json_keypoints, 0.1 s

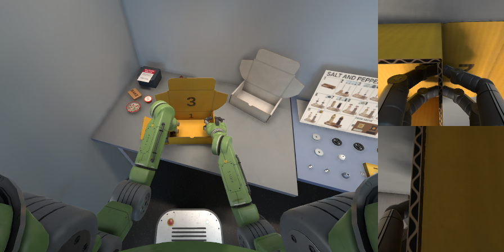R 572 -126 50, 83 1 -55, -1 100 -1, 8, tips 17 -12 145, 18 11 143, -18 7 143, -18 -13 143. L 542 100 20, 30 0 -95, 3 100 1, 0, tips 18 6 142, 18 -8 142, -18 -7 140, -18 7 140. Base. Head 0 57. Camera 92 -1 737, 55 0 -84, 0 -100 0
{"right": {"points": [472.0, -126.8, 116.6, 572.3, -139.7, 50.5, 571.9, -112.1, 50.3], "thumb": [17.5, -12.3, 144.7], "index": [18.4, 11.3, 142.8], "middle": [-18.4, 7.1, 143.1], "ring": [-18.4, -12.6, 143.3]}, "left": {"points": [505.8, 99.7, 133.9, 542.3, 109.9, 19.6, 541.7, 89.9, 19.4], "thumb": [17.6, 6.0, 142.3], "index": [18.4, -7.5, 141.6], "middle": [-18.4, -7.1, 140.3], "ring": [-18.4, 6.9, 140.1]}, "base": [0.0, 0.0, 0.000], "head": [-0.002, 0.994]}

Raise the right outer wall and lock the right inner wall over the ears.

{"right": {"points": [472.5, -126.0, 92.3, 571.1, -134.3, 23.7, 570.8, -114.3, 23.8], "thumb": [18.2, 5.2, 136.4], "index": [18.4, -5.6, 134.8], "middle": [-18.4, -12.8, 132.3], "ring": [-18.4, 7.4, 133.6]}, "left": {"points": [503.8, 100.9, 116.8, 539.3, 110.9, 2.1, 538.7, 91.0, 1.9], "thumb": [17.6, 0.8, 141.2], "index": [18.4, 6.9, 135.4], "middle": [-18.4, 4.7, 134.4], "ring": [-18.4, -4.9, 134.5]}, "base": [-0.2, 0.0, 0.000]}
